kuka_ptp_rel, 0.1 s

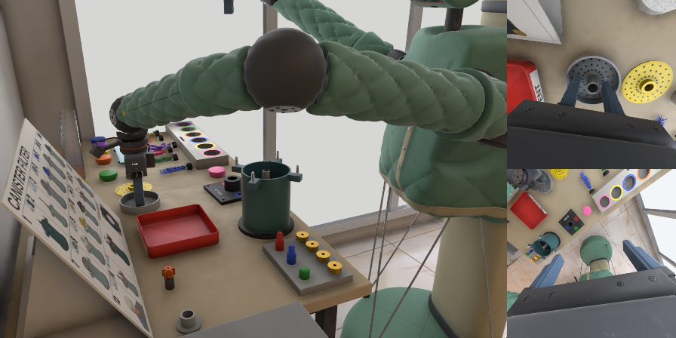R joints 127 41 -88 107 -55 105 -104, 609 -124 458, 0 1 -100, -9 -100 -1, 110. L joints 108 26 -117 89 106 -71 67, 855 69 29, 0 0 -100, 18 -98 0, 39. Torso joints 465. Base. Camera 674 1056 481, -10 -92 -37, -99 11 -1

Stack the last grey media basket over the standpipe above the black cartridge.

L: GRIP(16.9)
